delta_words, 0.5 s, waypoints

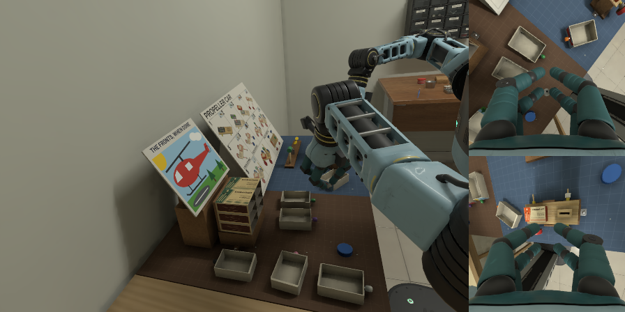R 327 337 855, -32 91 -25, 33 36 87, 19, tips 19 -18 131, 19 18 131, -19 18 131, -19 -18 131. L 165 335 555, 3 91 40, 94 -16 30, 5, tips 19 11 130, 19 -10 130, -19 -12 131, -19 12 130. Base. Camera 450, -6 41 91, 99 14 0

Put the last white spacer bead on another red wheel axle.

R right 0 open 1i500501500 L right 0 close 1t500500500i500500500m500501499r500499500 B499487508
